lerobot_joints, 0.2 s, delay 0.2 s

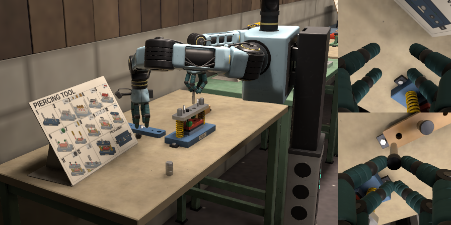R joints 79 70 -82 119 -94 90 -6, 414 -276 145, 0 0 -100, -58 -82 0, 13, tips 19 -15 130, 19 14 131, -19 5 131, -19 -7 131. L joints 102 39 -113 99 -83 74 2, 483 160 120, 0 0 -100, 58 -82 -1, 34, tips 18 25 131, 19 -25 131, -19 -25 131, -19 25 131. Torso joints 740. Base. Camera -236 1608 665, 37 -88 -30, -92 -38 -1
{"right_j1.pos": 79.3, "right_j2.pos": 70.3, "right_j3.pos": -82.1, "right_j4.pos": 119.0, "right_j5.pos": -94.2, "right_j6.pos": 89.7, "right_j7.pos": -6.3, "right_grip.pos": 11, "right_thumb_x.pos": 19.0, "right_thumb_y.pos": -14.9, "right_thumb_z.pos": 130.3, "right_index_x.pos": 18.6, "right_index_y.pos": 14.1, "right_index_z.pos": 130.6, "right_middle_x.pos": -18.6, "right_middle_y.pos": 4.5, "right_middle_z.pos": 130.8, "right_ring_x.pos": -18.6, "right_ring_y.pos": -7.0, "right_ring_z.pos": 130.6, "left_j1.pos": 101.7, "left_j2.pos": 39.3, "left_j3.pos": -112.7, "left_j4.pos": 98.7, "left_j5.pos": -83.1, "left_j6.pos": 74.0, "left_j7.pos": 2.0, "left_grip.pos": 31, "left_thumb_x.pos": 18.5, "left_thumb_y.pos": 25.3, "left_thumb_z.pos": 131.2, "left_index_x.pos": 18.6, "left_index_y.pos": -25.2, "left_index_z.pos": 131.3, "left_middle_x.pos": -18.6, "left_middle_y.pos": -25.0, "left_middle_z.pos": 131.0, "left_ring_x.pos": -18.6, "left_ring_y.pos": 24.8, "left_ring_z.pos": 131.5, "t1.pos": 739.5, "forward.pos": 0.0, "left.pos": 0.0, "turn_left.pos": 0.0}

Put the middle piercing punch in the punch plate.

{"right_j1.pos": 88.6, "right_j2.pos": 59.7, "right_j3.pos": -76.0, "right_j4.pos": 122.8, "right_j5.pos": -83.5, "right_j6.pos": 101.2, "right_j7.pos": -23.3, "right_grip.pos": 0, "right_thumb_x.pos": 19.0, "right_thumb_y.pos": -8.9, "right_thumb_z.pos": 128.1, "right_index_x.pos": 18.6, "right_index_y.pos": 4.2, "right_index_z.pos": 126.8, "right_middle_x.pos": -18.6, "right_middle_y.pos": -6.1, "right_middle_z.pos": 125.6, "right_ring_x.pos": -18.6, "right_ring_y.pos": 2.2, "right_ring_z.pos": 126.4, "left_j1.pos": 101.6, "left_j2.pos": 39.3, "left_j3.pos": -112.7, "left_j4.pos": 98.7, "left_j5.pos": -83.2, "left_j6.pos": 73.9, "left_j7.pos": 2.0, "left_grip.pos": 31, "left_thumb_x.pos": 18.4, "left_thumb_y.pos": 25.3, "left_thumb_z.pos": 131.2, "left_index_x.pos": 18.6, "left_index_y.pos": -25.3, "left_index_z.pos": 131.3, "left_middle_x.pos": -18.6, "left_middle_y.pos": -25.5, "left_middle_z.pos": 131.0, "left_ring_x.pos": -18.6, "left_ring_y.pos": 24.9, "left_ring_z.pos": 131.4, "t1.pos": 740.1, "forward.pos": -0.1, "left.pos": 0.0, "turn_left.pos": 0.0}
